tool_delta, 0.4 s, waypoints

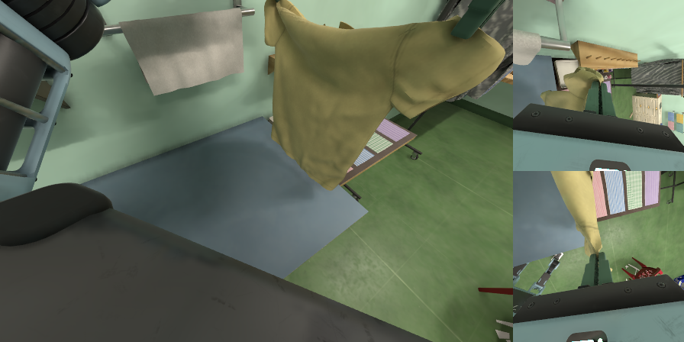R 262 50 270, 19 96 22, 81 -28 51, 4. L 51 55 594, 38 64 66, 79 -60 13, 3. Base. Head 20 52. Camera 518, 0 78 62, 100 0 0

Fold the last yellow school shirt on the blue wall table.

R498477519500498499503 L489472503501498498497 B500500500 E500499
